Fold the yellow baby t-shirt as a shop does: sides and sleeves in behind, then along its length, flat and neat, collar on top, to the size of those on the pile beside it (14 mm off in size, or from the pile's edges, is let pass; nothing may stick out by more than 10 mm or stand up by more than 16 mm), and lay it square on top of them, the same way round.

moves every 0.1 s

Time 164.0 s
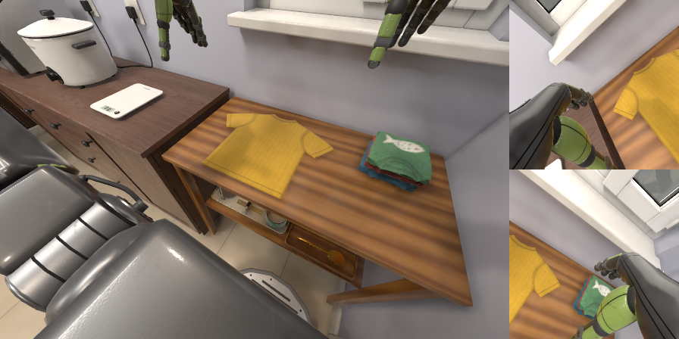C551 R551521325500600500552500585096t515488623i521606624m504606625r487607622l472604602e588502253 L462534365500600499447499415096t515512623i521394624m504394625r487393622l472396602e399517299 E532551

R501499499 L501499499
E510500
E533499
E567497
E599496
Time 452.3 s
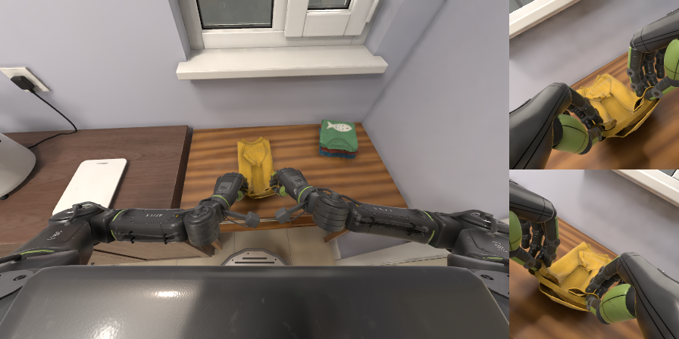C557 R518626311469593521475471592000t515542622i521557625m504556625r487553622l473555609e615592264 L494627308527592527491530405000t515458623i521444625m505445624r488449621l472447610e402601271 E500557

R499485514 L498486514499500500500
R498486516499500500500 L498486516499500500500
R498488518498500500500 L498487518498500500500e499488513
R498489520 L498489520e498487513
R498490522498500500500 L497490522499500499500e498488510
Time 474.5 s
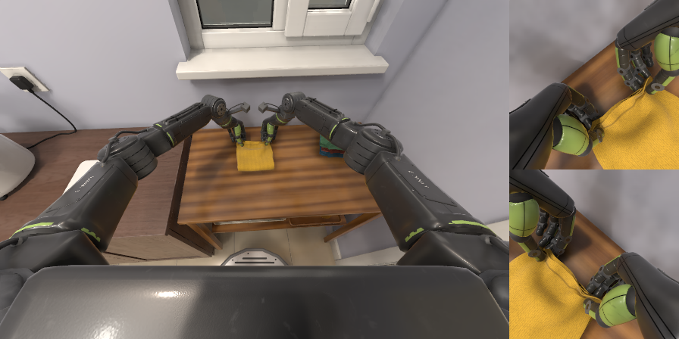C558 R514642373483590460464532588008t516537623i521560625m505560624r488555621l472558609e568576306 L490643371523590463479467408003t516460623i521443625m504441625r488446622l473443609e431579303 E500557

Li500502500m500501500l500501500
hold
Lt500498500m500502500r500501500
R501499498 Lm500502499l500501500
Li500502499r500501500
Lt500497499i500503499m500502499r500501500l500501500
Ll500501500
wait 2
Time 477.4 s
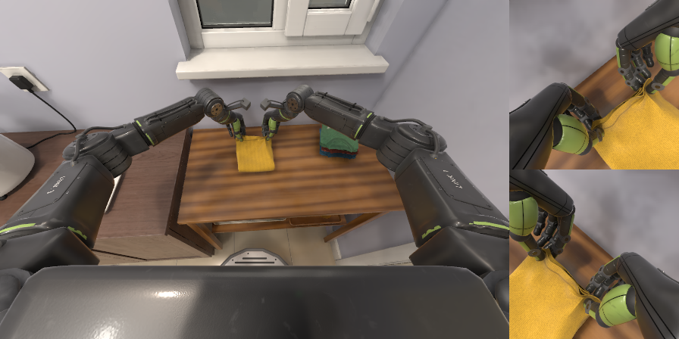C558 R514630368482595473464519591007t516538623i521559625m505560624r488555621l472558609e584570303 L490630366522594475479479404002t516460623i521444625m504442625r488447622l472446609e419574301 E500557

R500491494504500500500 L501491494504500501500
R501488492505500501500 L501488492505499501500
R501488491506500501500 L500488491506499500500
R501487489506500501500 L500488490506500500500
R500487488506500500500 L501488489506500501500
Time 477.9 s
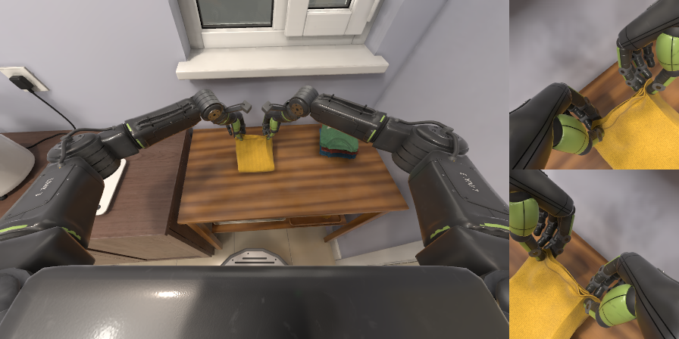C558 R515624364481597483464509593007t516538623i521559625m505560624r488555621l472558609e591569301 L490625363521597485480489403002t516460623i521444625m504442625r488447622l472446609e413573299 E500557

R501487488506500500500 L501487488507500501500
R501488487506499501500 L501487487507500501500e490495496
R501488486507499501500 L501488486506500501500
R501489486507500501500 L501488486506500500500
R501490485506500501500 L501490485506500500500
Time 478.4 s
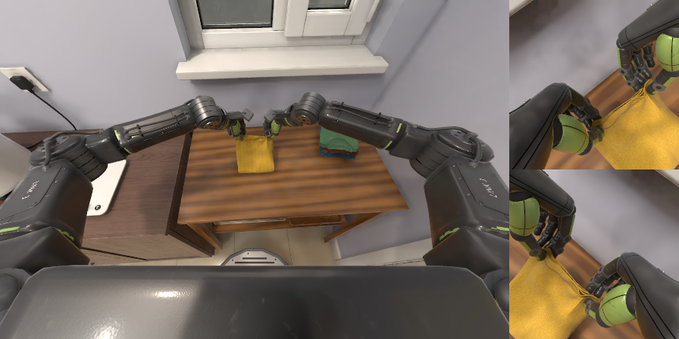C558 R515618359480598495464498593007t516538623i521559625m505560624r488555621l472558609e598568297 L491619357520598496480500402002t516460623i521444625m504443625r488447622l472446609e408572297 E500557

R501490485506500500500 L501490485506500501500
R501490486506500500500 L501491485506500501500
R501492487505500501500e509498494 L502492486506500500500
R501493487504500501500 L501493488505500500500
R501494489504500500500 L501494489504501501500
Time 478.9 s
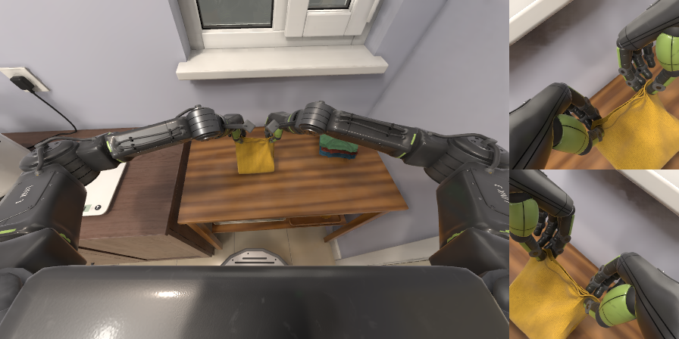C558 R516614352479598506464487592006t516538623i521559625m505560624r488555621l472558609e604568293 L491615350520598508480512403002t516460623i521444625m504443625r488447622l472446609e404573294 E500557

R500497493 L500497493
L500499497
R500499499
hold
hold
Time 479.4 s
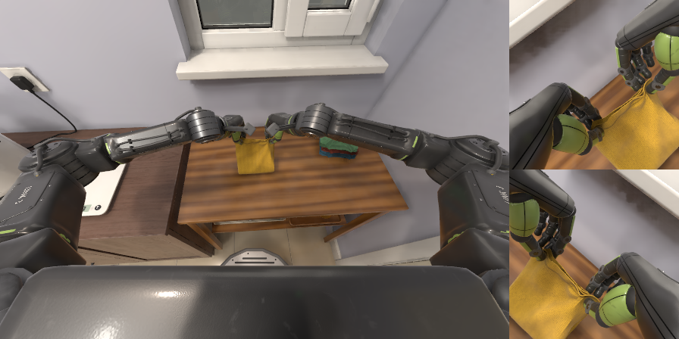C558 R516614351479598507464486592006t516538623i521559625m505560624r488555621l472558609e605568292 L491615349519598509480513403002t516460623i521444625m504443625r488447622l472446609e404573294 E500557

R500497495501500500500 L500497495
R501495490 L501495490501500500500
R501494487501500500500 L501494487502499500500
R501494486502500500500 L501495486
R501495485 L501495485501500500500
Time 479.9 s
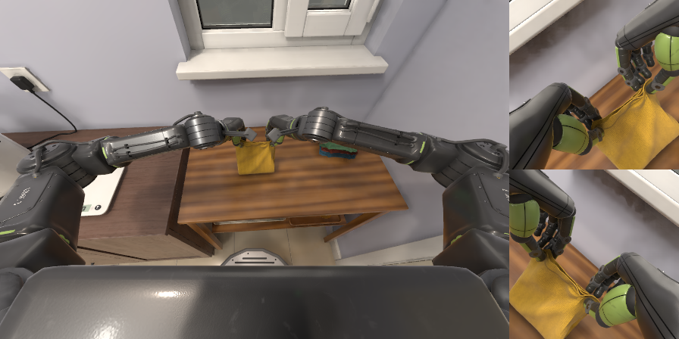C558 R516611345479597509464484592006t516538623i521559625m505560624r488555621l472558609e607569291 L492613343519598511480514403002t516460623i521444625m504443625r488447622l472446609e403573293 E500557

R501496483501500500500 L501496484502500500500
R501497482 L501497483
R501498482 L501499482e498500499
R501500482 L502500481
R501500482 L502500481
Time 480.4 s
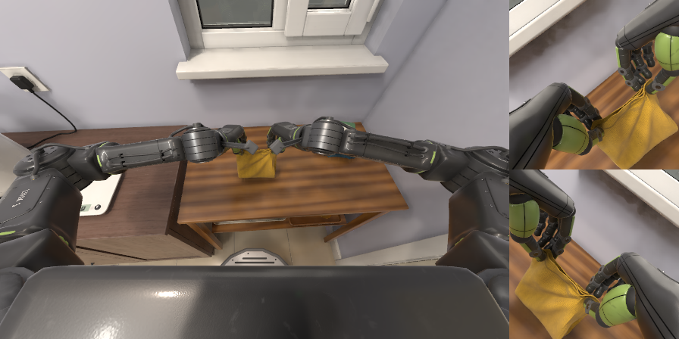C558 R517611336479597510464483592006t516538623i521559625m505560624r488555621l472558609e610569288 L493612334519597512480516403001t516460623i521444625m504443625r488447622l472446609e402574292 E500557

R501500483e506500495 L502500483
R501501483e506500495 L501501484
R501502484500500500500e503501496 L501502485
R501502487 L501502487
R500500492 L500501492
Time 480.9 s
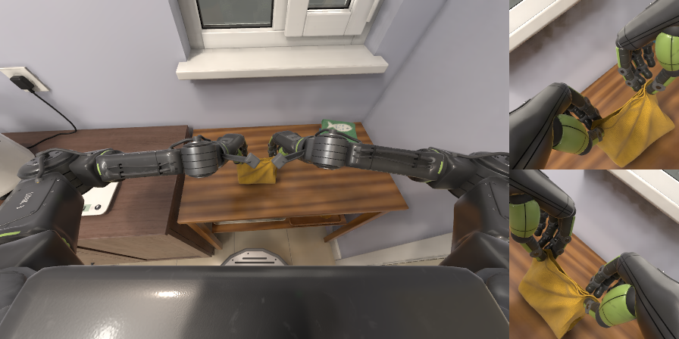C557 R518612328479597510464483592006t516538623i521559625m505560624r488555621l472558609e612570285 L493613327519597512480516403001t516460623i521444625m504443625r488447622l472446609e402576291 E500557

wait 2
L500499499
hold
R500499499
hold
R500500500
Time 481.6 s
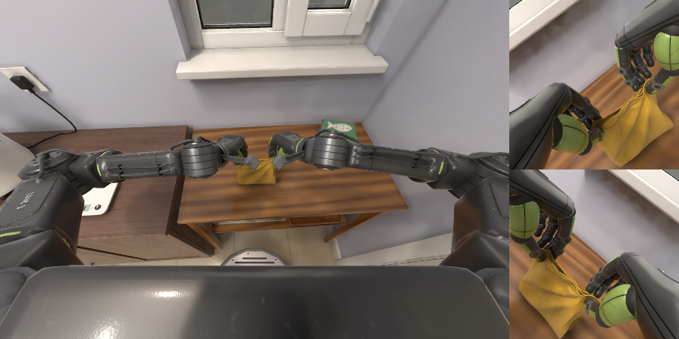C557 R518612328479597510464483592006t516538623i521559625m505560624r488555621l472558609e612570285 L493613326519597512480516403001t516460623i521444625m504443625r488447622l472446609e402576291 E500557

hold
hold
hold
R499496499501500500500 L500497500501500500500
R499494500t500503499i500497499m500499500 L499494501t500496499i499503499m500502500
R499492501502500500500t500504499 L499492501502500500500t500495499i499504499
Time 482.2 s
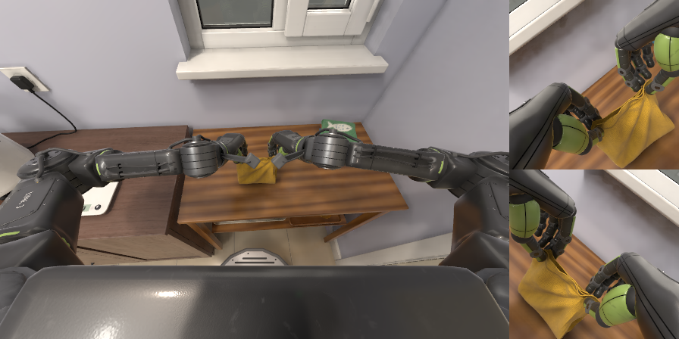C557 R518611329479597511464482592005t516538622i521558624m505559624r488555621l472558609e612570285 L493611327519597513480517403001t516459623i521443625m504443625r488447622l472446609e402576291 E500557

R499492502 L499492502
R499491503502500501500 L500491502501500501500t500495498r500501500l500501500
R500491504m500499500 L500491503502500501500t500494498i500505498m501502499r500502500
R500490504502500500500 L500490504
R500490504r500499500l501499500 L499490505502500500500
